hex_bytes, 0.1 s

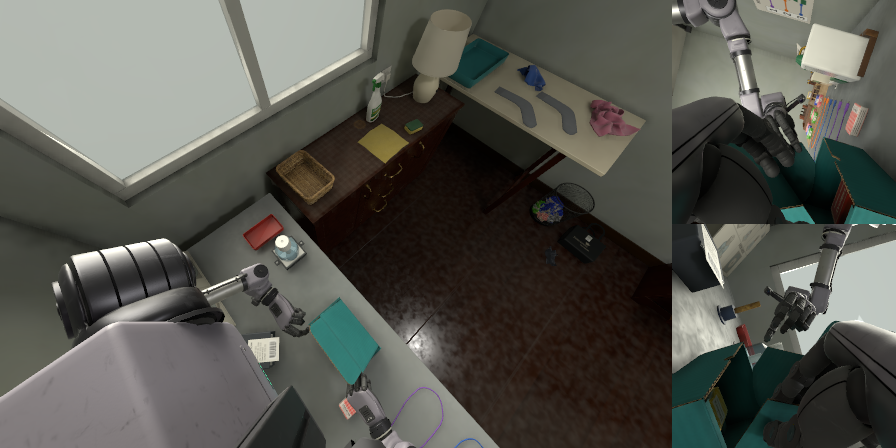R 67 877 -150, 0 66 75, -78 -47 41, 5, tips 15 34 124, 21 53 126, 5 56 124, -12 41 60, -27 39 55. L -114 862 3, 74 66 -14, -26 47 84, 48, tips 14 -15 124, 23 -78 125, 5 -78 125, -11 -40 66, -27 -38 59. Base. Camera 1011, 0 91 40, 100 0 0

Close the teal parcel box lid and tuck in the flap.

800800800800800800FFF8008008008008008008008008008008008008008008007EF81C7888208547A48EE80C7C18007FC8348008008247FA800800800800800800800800800
